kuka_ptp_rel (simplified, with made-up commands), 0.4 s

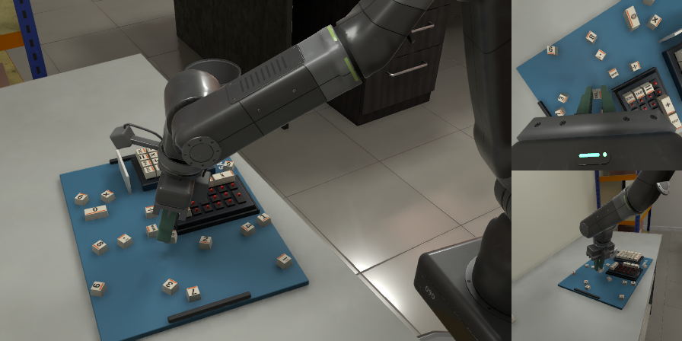R joints 13 35 84 -4 46 12, 586 -200 57, 24 -10 -97, -39 -92 0, 15. Torso joints 329. Base. Camera 697 492 685, -28 -75 -60, -94 35 -1

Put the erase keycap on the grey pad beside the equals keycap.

PTP_REL {A1 4.23, A2 0.85, A3 -2.70, A4 -8.24, A5 6.05, A6 35.54}
GRIP(11.8)
